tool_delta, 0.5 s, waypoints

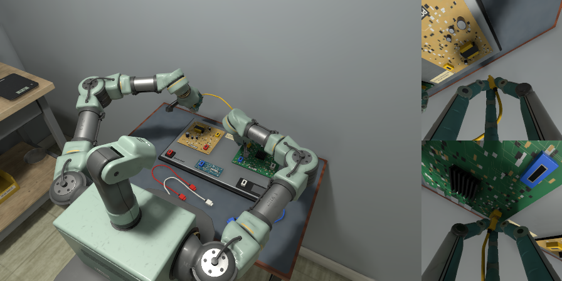R 170 830 838, 32 83 46, -86 6 50, 5, tips 0 -12 147, 4 8 146, -8 8 146. L -58 736 951, 25 83 50, -88 -1 47, 5, tips 0 14 148, 5 -6 147, -7 -6 147. Base. Camera 1744, 1 71 71, 100 -1 0

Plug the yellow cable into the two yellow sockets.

R512501515500505498523t500539469i488473484m514474484 L500500500500500500523t500462471i487526483m512525484 B500500500
